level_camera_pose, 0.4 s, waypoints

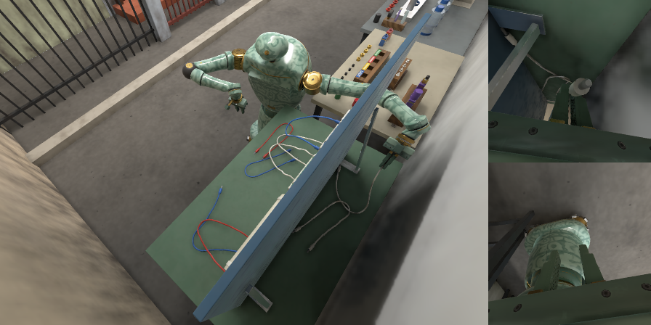R -89 1125 1068, 9 98 15, -85 0 53, 30. L 576 931 514, -48 72 -50, 71 -1 -70, 5. Base. Camera 1859, -5 86 51, 100 6 0
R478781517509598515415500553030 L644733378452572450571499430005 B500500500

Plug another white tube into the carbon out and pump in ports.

L647731378454569444577499436000
